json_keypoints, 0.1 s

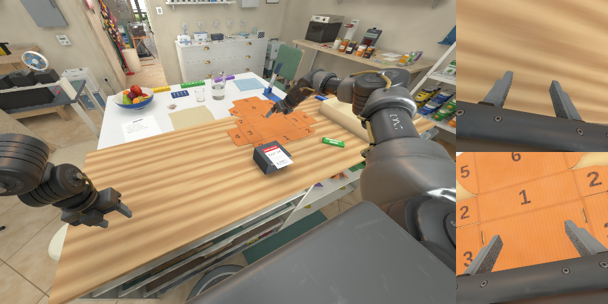R 703 -591 76, 56 0 -83, -2 -100 -1, 101. L 430 211 62, 0 -9 -100, 0 -100 9, 60. Base. Head -24 46. Camera 124 -33 547, 63 -28 -72, -41 -91 0
{"right": {"points": [636.0, -590.7, 175.3, 703.9, -530.5, 76.2, 701.6, -651.2, 74.9]}, "left": {"points": [429.7, 221.4, 181.6, 429.6, 171.2, 65.5, 429.4, 251.0, 58.6]}, "base": [0.0, 0.0, 0.000], "head": [-0.421, 0.804]}

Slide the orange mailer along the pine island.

{"right": {"points": [651.9, -615.2, 133.9, 726.0, -556.6, 38.5, 723.4, -677.3, 38.7]}, "left": {"points": [429.8, 221.3, 181.6, 429.6, 171.2, 65.5, 429.4, 250.9, 58.6]}}
